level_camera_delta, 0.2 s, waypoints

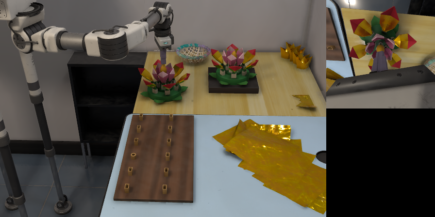R -21 790 1622, 0 100 0, -23 0 97, 0. Base. Camera 942, -1 54 84, 100 3 0

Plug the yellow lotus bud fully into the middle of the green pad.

R500514500 B500500500
